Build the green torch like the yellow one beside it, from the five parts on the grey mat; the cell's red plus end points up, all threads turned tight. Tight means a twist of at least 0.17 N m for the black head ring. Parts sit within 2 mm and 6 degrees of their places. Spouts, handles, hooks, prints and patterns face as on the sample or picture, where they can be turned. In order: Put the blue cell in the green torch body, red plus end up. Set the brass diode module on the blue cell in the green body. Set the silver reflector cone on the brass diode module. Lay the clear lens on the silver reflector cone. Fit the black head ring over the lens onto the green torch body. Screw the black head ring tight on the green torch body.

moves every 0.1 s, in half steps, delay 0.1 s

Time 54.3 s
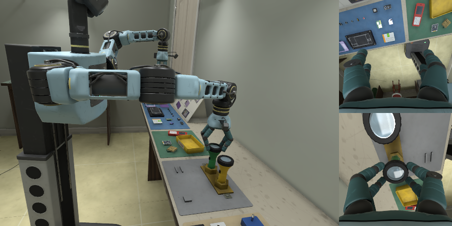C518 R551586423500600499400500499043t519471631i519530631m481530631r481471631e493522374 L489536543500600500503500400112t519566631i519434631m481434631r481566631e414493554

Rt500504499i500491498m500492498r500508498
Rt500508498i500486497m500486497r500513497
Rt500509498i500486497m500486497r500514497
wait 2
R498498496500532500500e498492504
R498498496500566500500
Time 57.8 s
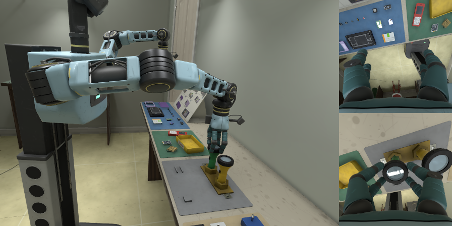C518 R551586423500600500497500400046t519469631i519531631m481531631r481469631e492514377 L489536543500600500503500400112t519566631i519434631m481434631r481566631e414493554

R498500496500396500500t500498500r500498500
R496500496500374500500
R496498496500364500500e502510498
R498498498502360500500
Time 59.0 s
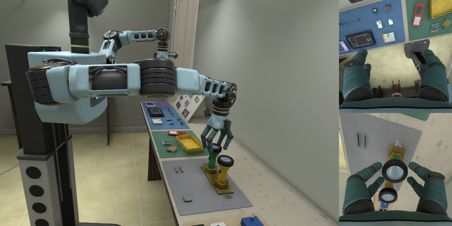C518 R552586423500600500583500555054t519465631i519535631m481535631r481465631e493518375 L489536543500600500503500400112t519566631i519434631m481434631r481566631e414493554

R496500498500360500500
R498498498500358500500e500508504
R498498498500358500500
R498500498500360500500
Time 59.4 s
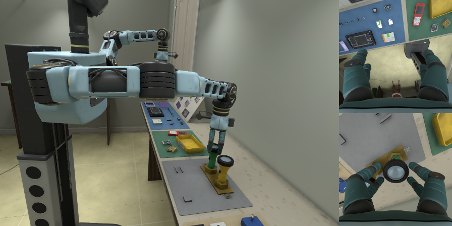C518 R551586423500600500515500599054t519465631i519535631m481535631r481465631e493520374 L489536543500600500503500400112t519566631i519434631m481434631r481566631e414493554

R496500498500360500500e500508502
R498498498502360498500
R498498498502358500500
R498498498502360500500i500499500m500499500e500506502
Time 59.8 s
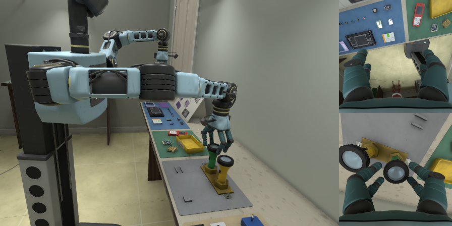C518 R551586423500600500437500578054t519465631i519535631m481535631r481465631e493521374 L489536543500600500503500400112t519566631i519434631m481434631r481566631e414493554

R498500498500372500500t500504500i500494500m500494500r500506500
R498500498500390498500t500503500i500497500m500497500r500503500
R498500498500426498500t500504500i500495499m500495499r500505499
Rt500501500i500500499m500501500r500499500
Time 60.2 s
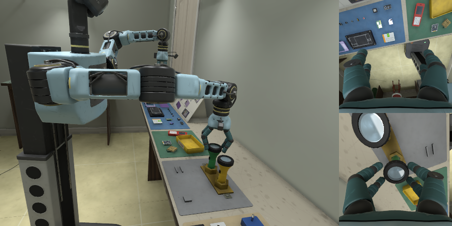C518 R551586423500600500401500512049t519467631i519532631m481532631r481468631e493522374 L489536543500600500503500400112t519566631i519434631m481434631r481566631e414493554

R498498496i500501500m500501500r500499500
R498498496500498500500t500505500i500496500m500496500r500504500
hold
hold
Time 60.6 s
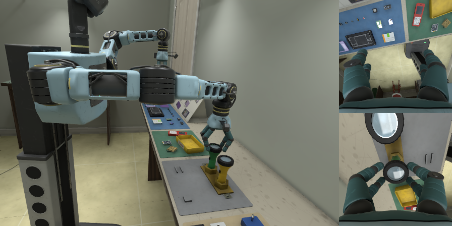C518 R551586423500600500400500495046t519469631i519531631m481531631r481469631e493522373 L489536543500600500503500400112t519566631i519434631m481434631r481566631e414493554

Rt500501500i500498500m500498500r500502500
Rt500504499i500493499m500492499r500507499
Rt500508498i500487497m500487497r500512497
Rt500509498i500486497m500486497r500513497
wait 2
R496498498500534500500
R496498498500570500500e500494506
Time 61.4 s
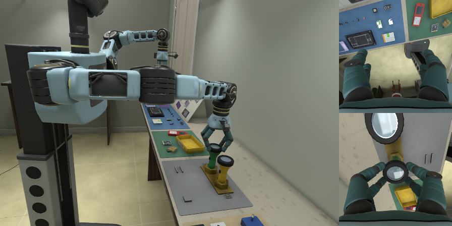C518 R552586423500600500400500496040t519472630i519528631m481528631r481472631e493522373 L489536543500600500503500400112t519566631i519434631m481434631r481566631e414493554

R498498498500606500500
R498498498500624500500
R498498498500636500500e501494508
R498498498500640500500
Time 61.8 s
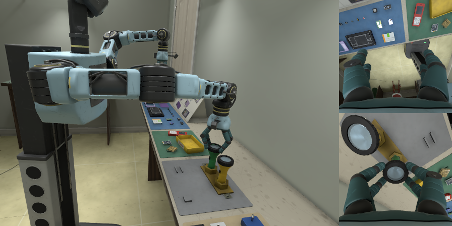C518 R551586423500600500416500554040t519472630i519528631m481528631r481472631e493521374 L489536543500600500503500400112t519566631i519434631m481434631r481566631e414493554

R498498498500640500500
R498498498500640500500e501494508
R498498496500642500500
R498498496500642500500
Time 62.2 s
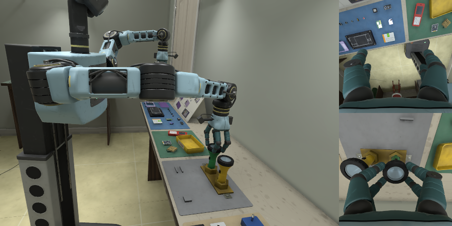C518 R551586423500600500483500599040t519472630i519528631m481528631r481472631e493520374 L489536543500600500503500400112t519566631i519434631m481434631r481566631e414493554

R496498498500642500500e500494506
R498498498500640500500
R498498498500640500500e499488508
R498498498500640500500
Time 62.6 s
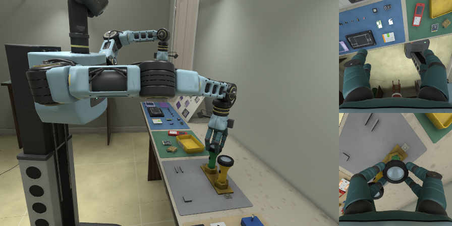C518 R551587423500600500562500578040t519472630i519528631m481528631r481472631e493519374 L489536543500600500503500400112t519566631i519434631m481434631r481566631e414493554

R498498496500642500500
R498498496500642500500e498492504
R498498496500642498500
R498498498498640498500
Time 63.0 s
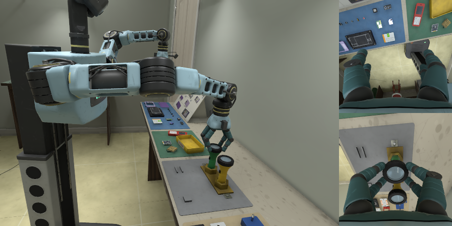C518 R551587423499600500600501506040t519472630i519528631m481528631r481472631e493518375 L489536543500600500503500400112t519566631i519434631m481434631r481566631e414493554

R498498498498640500500e497490510
R498498498500640500500
R498498498500642500500
R498498496500640498500e501490508
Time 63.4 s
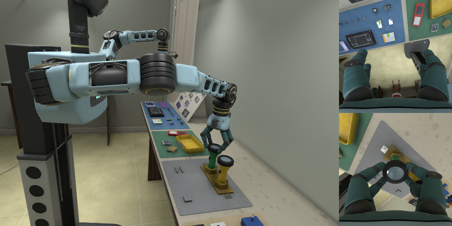C518 R551587423499600500572500430040t519472630i519528631m481528631r481472631e493516376 L489536543500600500503500400112t519566631i519434631m481434631r481566631e414493554

R498498496500628498500
R498498496500610500500t499506499i500491498m500491498r500509498
R496498498500574500500t500502500i500497500m500497500r500503500
Rt500499500i500501500m500501500r500499500
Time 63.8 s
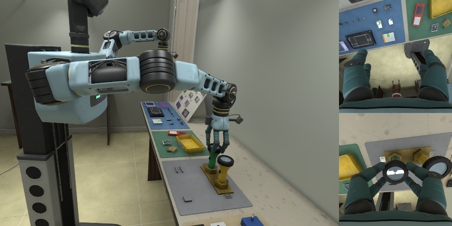C518 R551587423500600500507500400040t519472631i519529631m481529631r481472631e492514376 L489536543500600500503500400112t519566631i519434631m481434631r481566631e414493554

R498498498498514500500t500497500i500503500m500503500r500497500
R498500498498498500500t500495500i500505500m500505500r500495500
R498500498500466500500t500494500i500506500m500505500r500494500
R498500498500430500500t500496500i500504500e498504502
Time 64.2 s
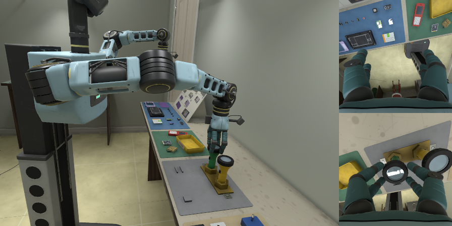C518 R551587423500600500498500400048t519468631i519532631m481532631r481468631e492514377 L489536543500600500503500400112t519566631i519434631m481434631r481566631e414493554

R498498496502396500500m500502500r500498500
R498498496500376500500
R498498496500364500500e502512498
R496500498500360500500
